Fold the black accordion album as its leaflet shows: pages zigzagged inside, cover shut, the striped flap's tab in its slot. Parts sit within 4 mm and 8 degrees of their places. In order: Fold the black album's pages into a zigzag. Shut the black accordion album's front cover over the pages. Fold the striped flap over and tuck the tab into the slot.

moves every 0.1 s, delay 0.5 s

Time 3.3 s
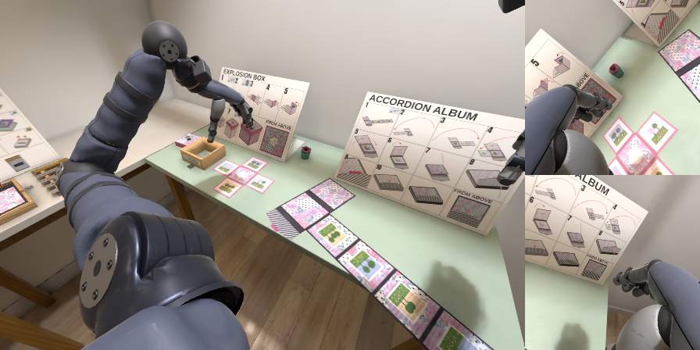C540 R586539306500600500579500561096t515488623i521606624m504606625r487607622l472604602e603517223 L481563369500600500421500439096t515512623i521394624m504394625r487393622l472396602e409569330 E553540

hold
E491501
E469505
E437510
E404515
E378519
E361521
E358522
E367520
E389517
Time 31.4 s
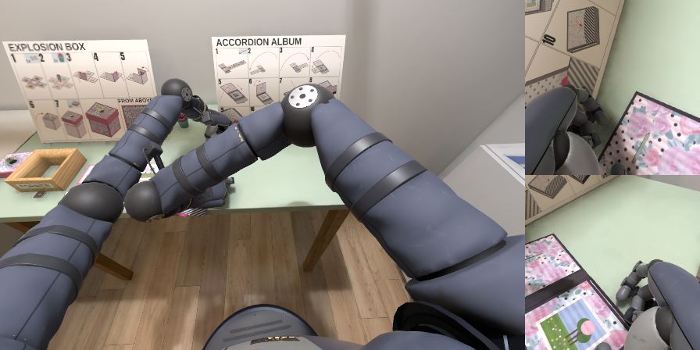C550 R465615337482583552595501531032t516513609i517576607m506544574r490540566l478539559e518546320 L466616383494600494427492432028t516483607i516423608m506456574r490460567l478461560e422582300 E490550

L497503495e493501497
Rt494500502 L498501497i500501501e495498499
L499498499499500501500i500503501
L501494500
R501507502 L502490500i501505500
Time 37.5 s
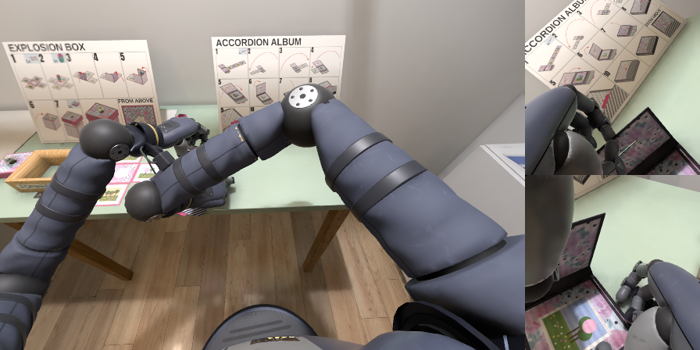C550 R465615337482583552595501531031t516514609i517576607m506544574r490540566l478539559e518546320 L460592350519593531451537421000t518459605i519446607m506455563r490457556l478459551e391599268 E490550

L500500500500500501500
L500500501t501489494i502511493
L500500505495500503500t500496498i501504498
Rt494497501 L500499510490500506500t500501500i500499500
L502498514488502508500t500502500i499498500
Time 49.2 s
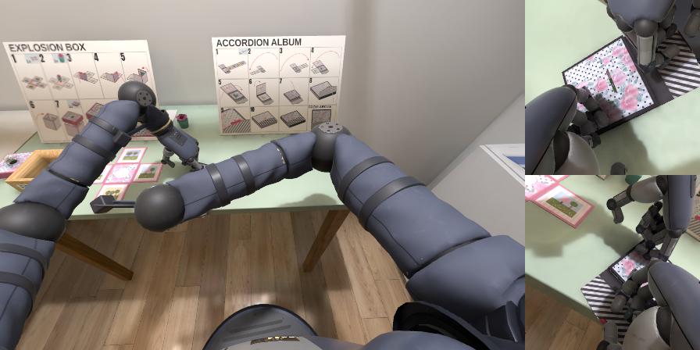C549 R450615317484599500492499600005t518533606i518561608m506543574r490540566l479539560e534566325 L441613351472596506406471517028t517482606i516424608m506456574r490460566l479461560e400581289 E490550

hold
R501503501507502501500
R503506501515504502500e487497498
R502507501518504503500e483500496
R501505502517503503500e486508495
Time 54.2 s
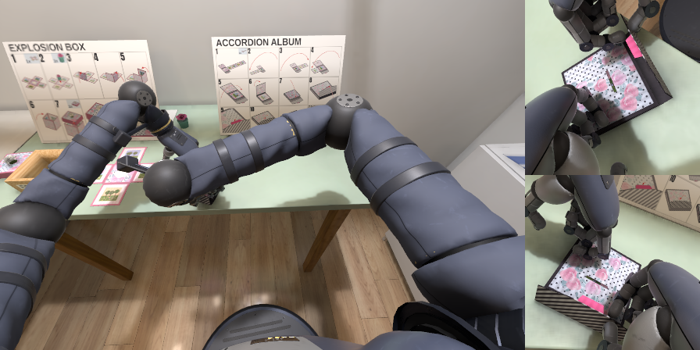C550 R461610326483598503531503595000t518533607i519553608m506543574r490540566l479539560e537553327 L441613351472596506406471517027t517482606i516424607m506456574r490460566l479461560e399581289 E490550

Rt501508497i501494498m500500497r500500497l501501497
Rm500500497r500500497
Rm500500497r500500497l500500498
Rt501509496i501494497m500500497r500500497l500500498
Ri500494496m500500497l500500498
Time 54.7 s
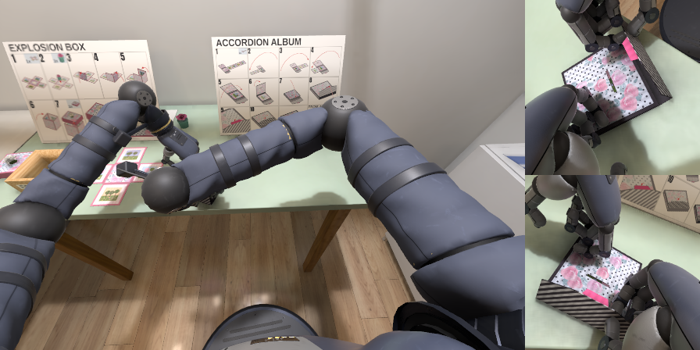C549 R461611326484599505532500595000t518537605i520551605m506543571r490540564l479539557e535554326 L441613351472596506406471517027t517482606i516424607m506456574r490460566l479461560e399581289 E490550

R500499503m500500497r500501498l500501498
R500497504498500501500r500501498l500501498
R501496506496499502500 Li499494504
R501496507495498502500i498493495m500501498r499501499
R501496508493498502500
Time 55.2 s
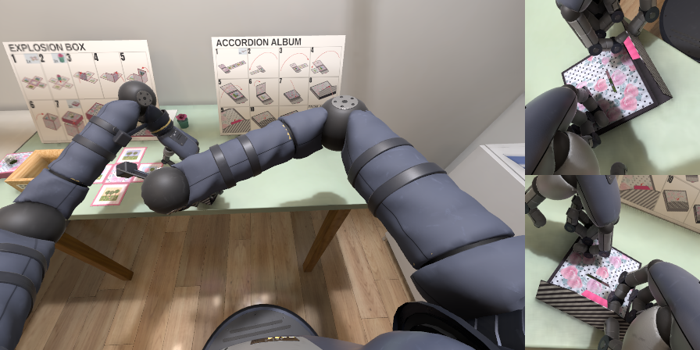C549 R461611326484599506532500595000t518537606i523550607m506544566r490540559l479540554e535554326 L441613351471596506406471517027t517482606i516424607m506456574r490460566l479461560e399581289 E490550

R502497509492499502500
R502499509491499503500m500501500r500502499l500501499 Li499493503
R502500508491498503500
R501500506494498502500
hold
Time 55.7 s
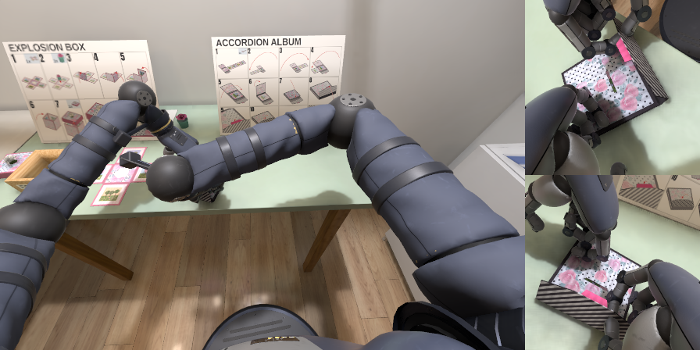C549 R461609327482598499530506595000t518537606i521550607m506544563r490541557l478541552e538553327 L441613351472596506406471517027t517482606i516424608m506456574r490460566l479461560e399581289 E490550

R500500502
hold
Rt502508496i501495496
R499500499503501499500t500503498i500498498
R498500495506501498500t500499500i500501500
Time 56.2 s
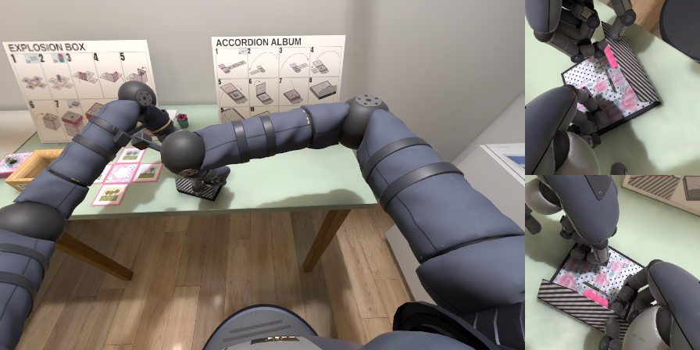C550 R462609330478597486527520594000t518537606i520550607m506545563r490543556l478542551e545555328 L441613351472596506406471517027t517482606i516424608m506456574r490460566l479461560e399581289 E490550

R497498493509501497500t500498500i500502501
R497496493510502497500t500496500i500503500
R497493496511502496500t500495501i499504500e481485496
R498490497512502495500t499491500i498513500m500499504r500499504l500498503e480481495
R494491491513503495500t499492501m500498507l500499503 Li499493503
R489495481514503495500t500495500m500498507r500498507l501498506
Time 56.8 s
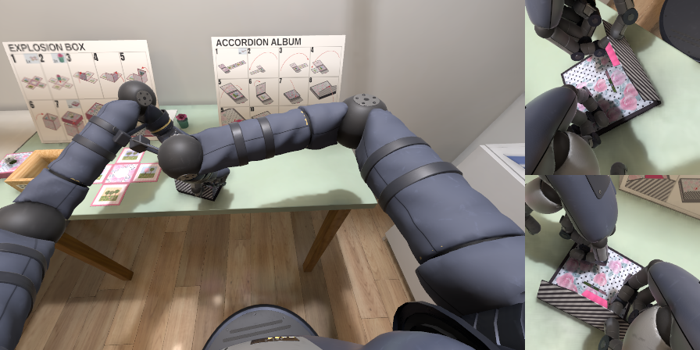C550 R462609329479597490529515595000t518537606i520550607m506545563r490543556l478542551e543554328 L441613351472596506406471517027t517482606i516424608m506456574r490460566l479461560e399581289 E490550

R486500472515503495500t500501500m500499507l500500504e456504484
R487505468514502495500m500500505r500501503l500500503e453498479
R492513478512502496500r500500502l500500502e460492479
R498519494511502496500r500500502e474496485
R500516502506502497500r500499502e485502491
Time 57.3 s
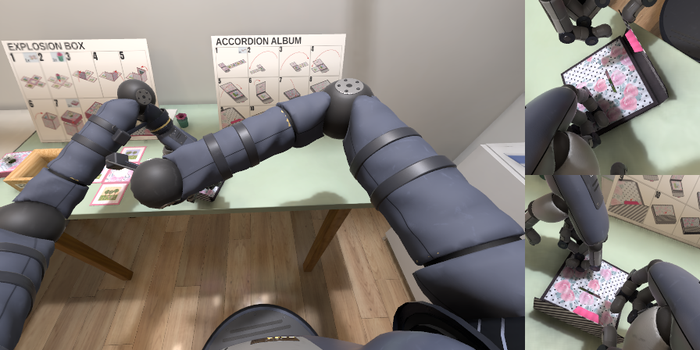C550 R461604326486598513533492594010t517528606i518562607m506544566r490542559l478541553e532546325 L441612351472596506406471517027t517482606i516424608m506456574r490460566l479461560e399581289 E490550

R500507502502501499500l500500501
R500502501r500499501
hold
Rl501499501
hold
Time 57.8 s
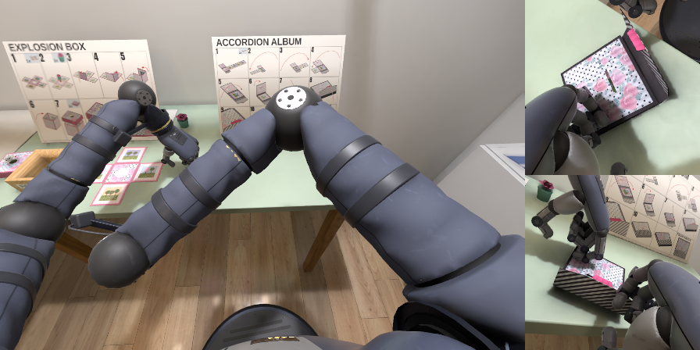C549 R456608315495593538535466587010t517529607i518565607m506543574r490541564l478540558e512545316 L441613351472596506406471517028t517482606i516423608m506456574r490460566l479461560e400581290 E490550

R501501505500499500500
R506504514502497499500e512504508 Li499494503
R509506521503497499500i499500500e517511511
R508508523e518514511
R506507521e516513509
R505505518e515513508 Le500503499
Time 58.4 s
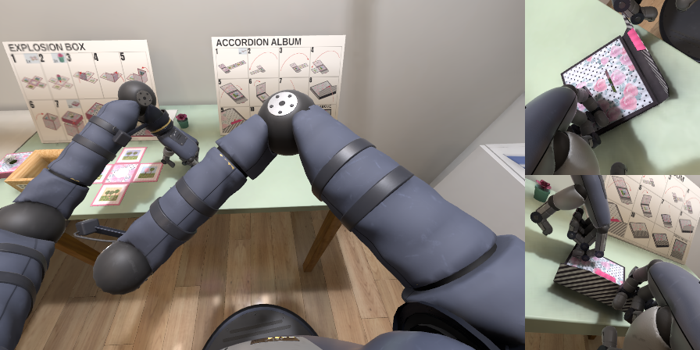C550 R456610316496592540536464586010t517529606i518565607m506543574r490540566l479539559e510546315 L441613351472596506406471517028t517482606i516424608m506456574r490460566l479461560e399581289 E490550

R504504514e513514506
R503502511e510512504
R502502509e508509503
R501501508e505505502
R501501506i500501501e505505502
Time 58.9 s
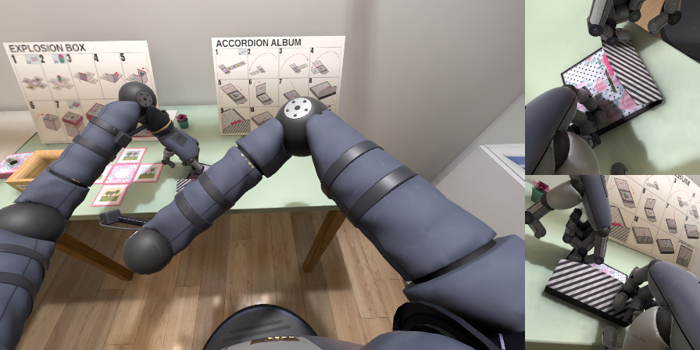C550 R460613325496591542533461586010t517529606i518565607m506543574r490540566l479539560e518551320 L441613351472596506406471517027t517482606i516424607m506456574r490460566l479461560e399582289 E490550

R501500505e505504502
Re503503501
hold
hold
hold
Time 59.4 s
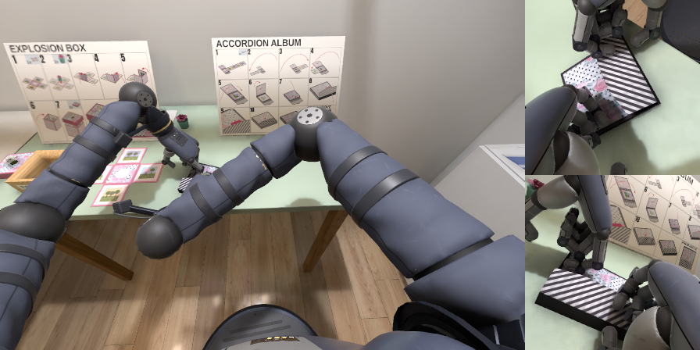C549 R462614330496591542533461586010t517529606i518565607m506543574r490540566l479539560e523556322 L441613351471596506406471517027t517482606i516424607m506456574r490460566l479461560e399582289 E490550

hold
hold
R499502501
hold
Ri499500500
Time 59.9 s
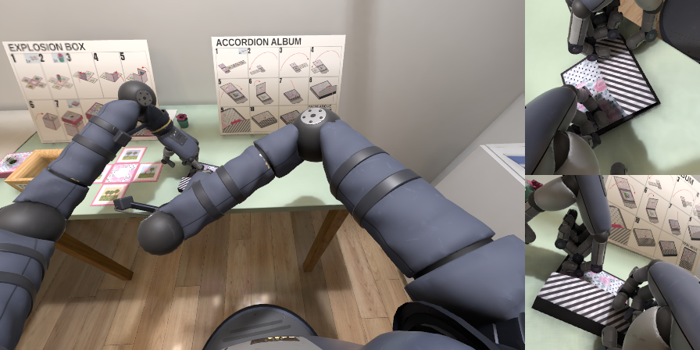C549 R462613331496591542533461586010t517529606i518565608m506543574r490540566l479539560e524557323 L441613351472596506406471517027t517482606i516424607m506456574r490460566l479461560e399581289 E490550

hold
hold
R499501500
R499501499
Li499493504
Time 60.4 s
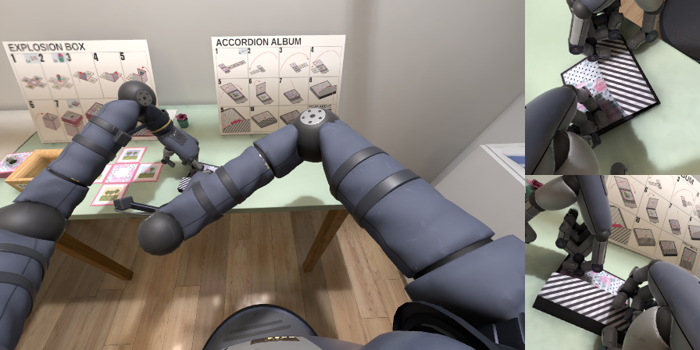C550 R462614331496591542533461586010t517529606i518565608m506543574r490540566l479539560e524557322 L441613351472596506406471517027t517482606i516424607m506456574r490460566l479461560e399581289 E490550

hold
Ri500499500
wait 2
R499501500
R499501499
hold
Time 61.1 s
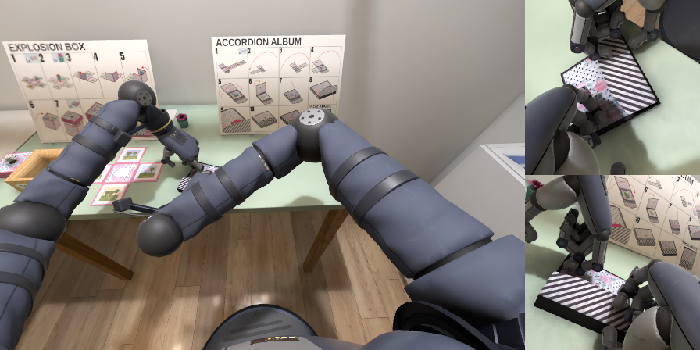C549 R462614331496591542533461586010t517529606i517565608m506543574r490540566l479539560e524557322 L441613351472596506406471517027t517482606i516424608m506456574r490460566l479461560e399581289 E490550

hold
hold
R499502501498499500500
R499503501497499501500i500500499
R500503501496499501500e507508502 Li499493503
R500502501496499501500
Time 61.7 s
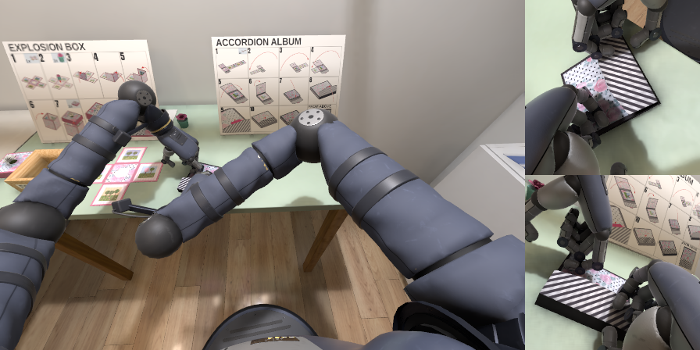C549 R462613330496591542533461586010t517529606i517565608m506543574r490540566l479539560e523557322 L441613351472596506406471517027t517482606i516424608m506456574r490460566l479461560e399581289 E490550

hold
R500501501499500500500
Ri499500501
hold
Re502506500
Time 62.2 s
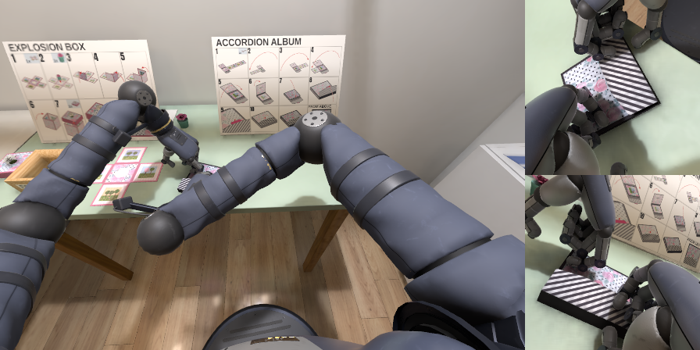C549 R461614330494592538532466588010t517529606i518565607m506543574r490540566l479539560e525559323 L441613351472596506406471517027t517482606i516424608m506456574r490460566l479461560e399581289 E490550

R499502502498500501500
R499503502496499501500e508508502
R499503501495499501500
R499503501496499501500e507510501
R500504501497500501500
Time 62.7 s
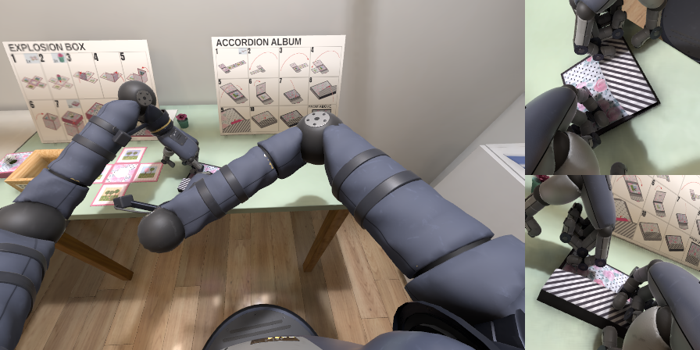C549 R461614330494593537532467589010t517529606i517565607m506543574r490540566l479539560e526560323 L441613351472596506406471517028t517482606i516424608m506456574r490460566l479461560e399581289 E490550

Ri499499501
L498506500
Ri499499502 L498503500
L499501501
R499504500499499500500 L500500501i500495502
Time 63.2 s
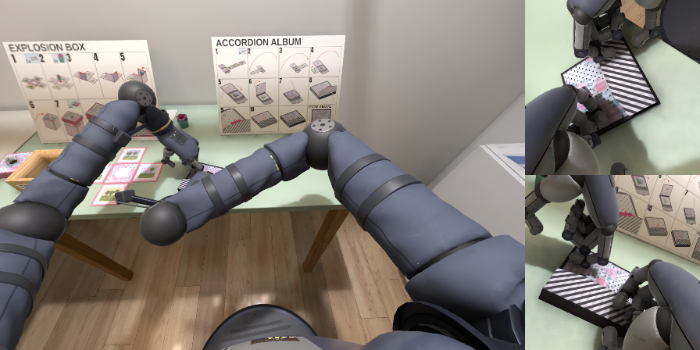C549 R461615330492595531531473591010t517529606i518565607m506543574r490540566l479539560e529564324 L441613351472596506406471517027t517482606i516424608m506456574r490460566l479461560e399581289 E490550

L500499500
Ri499501503 L500498500i500497500
L500497501i500499500
L500496501i500502499
Ri499502503 L500497501i500505498
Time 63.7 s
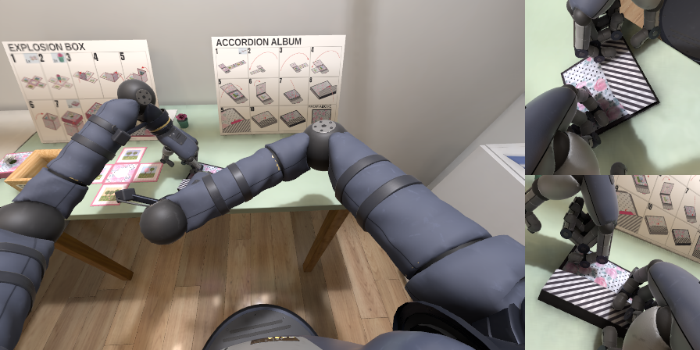C550 R461615330492595531532474591010t517529606i518564607m506543574r490540566l479539560e530564324 L441612351471595506406470517029t517482606i516422609m506456574r490460566l479461560e399581289 E490550

hold
hold
Ri499503503
hold
hold
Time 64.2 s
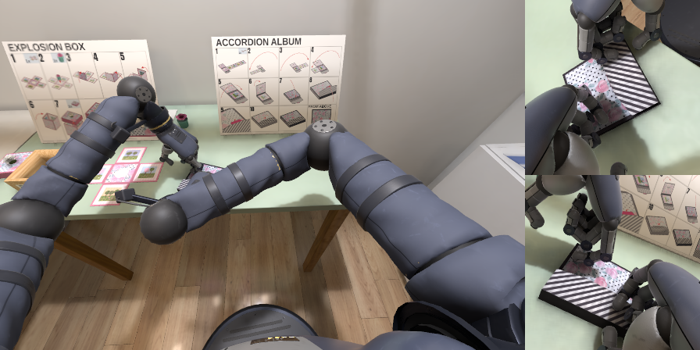C550 R461614329491595530531474591010t517529606i518564607m506543574r490540566l479539560e530564324 L441611350470595506407469517030t517482606i516420609m506456574r490460566l479461560e399580290 E490550

R500503501i499503503
R500503500
hold
R499503499
hold
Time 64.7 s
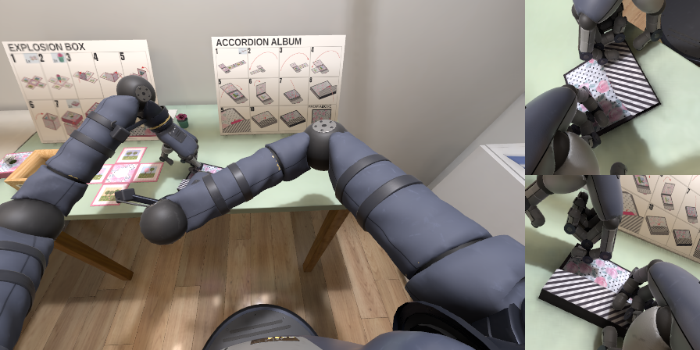C550 R461614329491595530531474591010t517529606i518564607m506543574r490540566l479539560e530564324 L441610351470595506407469517028t517482606i516423608m506456574r490460566l479461560e400580290 E490550

R500503499
Ri499501501
Ri499500501
hold
Ri500499500 L500501500
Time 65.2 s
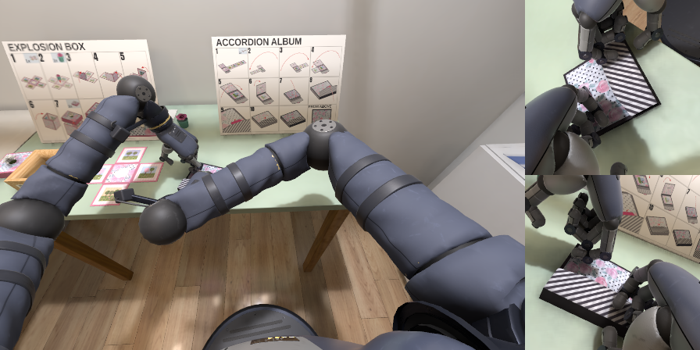C550 R461614329491595530531474591011t517529606i517566609m506543574r490540566l479539560e530564323 L441610351470595506407469517028t517482606i516423608m506456574r490460566l479461560e400580290 E490550

R500503500 L500505500
R500502500 L500510500
R500501500i500499500 L500511500
R500500499 L499509500
Ri500498500 L499508500
R499501500
